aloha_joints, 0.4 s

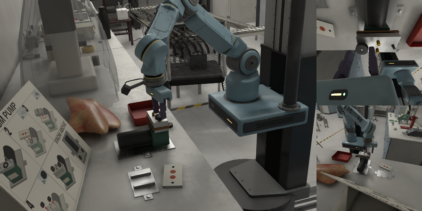R joints -10 45 45 79 -55 82 -157, 539 337 132, 0 0 -100, 19 -98 0, 40. Torso joints 400. Camera 754 1292 570, -21 -89 -40, -96 26 -8
[-0.180, 0.784, 0.779, 1.378, -0.964, 1.429, -2.737, 0.56, 0.400]

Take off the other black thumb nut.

[-0.258, 0.719, 0.640, 1.406, -0.829, 1.380, -1.976, 0.56, 0.399]
